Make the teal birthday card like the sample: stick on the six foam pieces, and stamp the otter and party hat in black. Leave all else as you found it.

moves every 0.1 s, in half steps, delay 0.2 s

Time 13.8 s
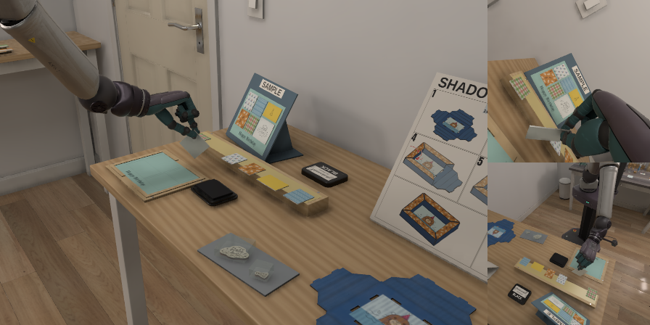C525 R469611522558581505557455568000t514541624i517552626m506545563r490543555l478542551e397512451

R468510437540510514500t506508497
R468514437540510514500
R468518437540508514500
R467522436536508513500i501492497
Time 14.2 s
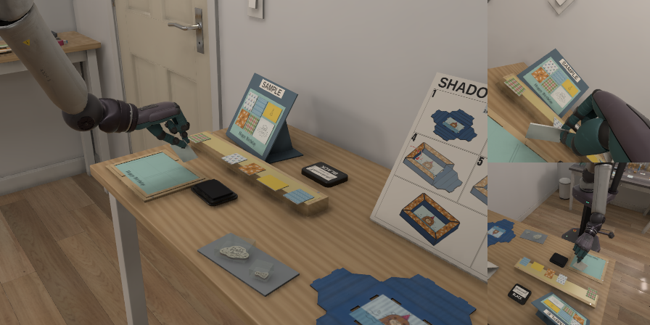C525 R464613513553582521564445553000t514540624i517552625m506545563r490543555l478542551e401509445

R468528437531506511500
R469528446525506509500
R474528452520504507500
R475530465514504503500
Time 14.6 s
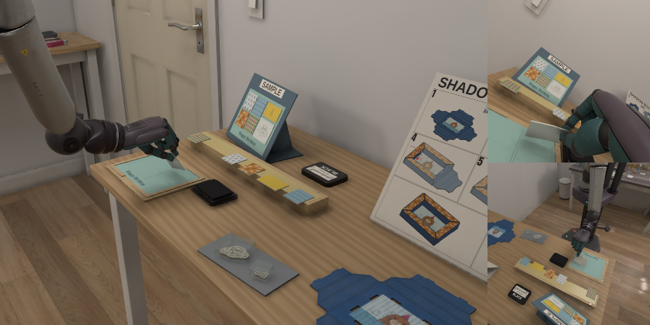C525 R459616505548581534570441541000t515540624i517552625m506545563r490543555l478542551e406509443

R479532474508502499500
R482530483501500502500
R487524488497500508500
R492516490492500512500
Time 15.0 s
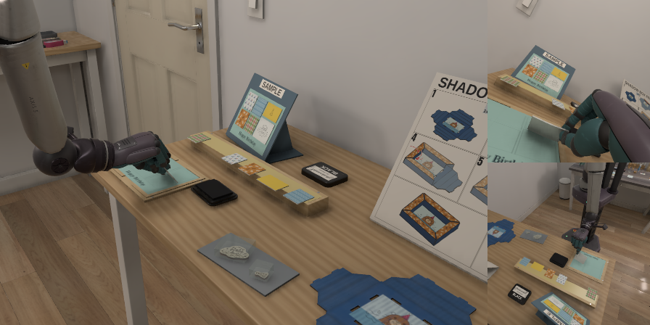C525 R454622498547578541572439533000t515540624i517552625m506545563r490543555l478542551e409513444

R493512494491500515500
hold
R497504499496500506500
R499500498
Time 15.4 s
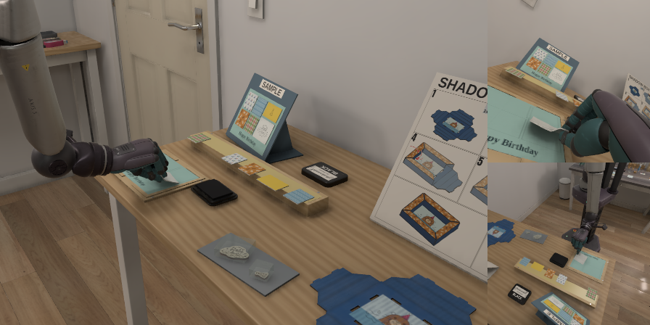C525 R453625497542583537576445536000t516540624i517552625m506545563r490543555l478542551e410513444

hold
hold
R498498496500490500500
R500498496500482500500
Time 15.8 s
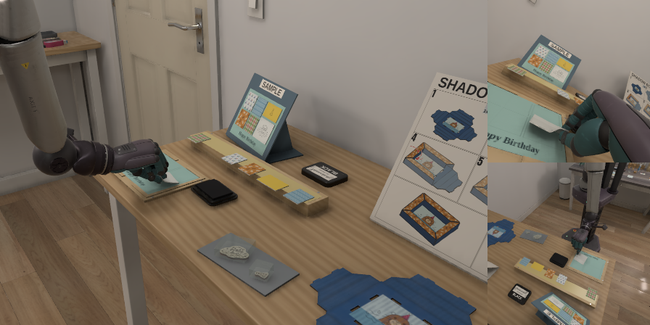C525 R453626497541584536577447536000t516540624i517552625m506545563r490543555l478542551e410513444

R502498495500474500500
R505498496498472501500
R504502498494478511500
R504508498487488521500t503508497
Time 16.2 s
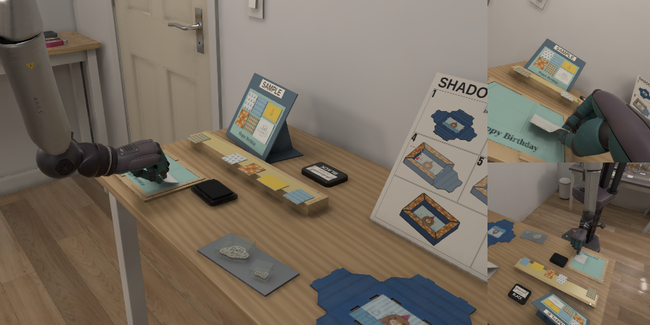C525 R453626497537584540573447544000t516540624i517552625m506545563r490543555l478542551e411512442

R502506499487496521500
hold
hold
hold
